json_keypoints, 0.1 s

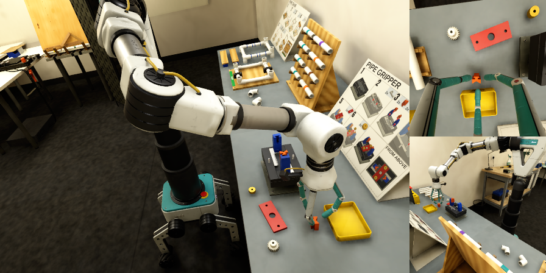R 464 -560 54, 0 0 -100, 63 78 0, 36, tips 0 -24 200, 21 12 200, -21 12 200. Base. Camera 251 -1018 740, -7 80 -59, 98 -6 -19
{"arm": {"points": [463.9, -559.8, 173.7, 446.5, -581.5, 53.6, 481.6, -537.9, 53.7], "thumb": [0.0, -24.3, 199.6], "index": [21.3, 12.0, 200.0], "middle": [-21.1, 12.4, 199.5]}, "base": [0.0, 0.0, 0.000]}

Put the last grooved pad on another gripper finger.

{"arm": {"points": [464.1, -561.5, 172.2, 446.6, -583.2, 52.2, 481.7, -539.5, 52.3], "index": [21.4, 12.0, 199.9], "middle": [-21.1, 12.5, 199.5]}, "base": [0.0, -0.1, 0.000]}
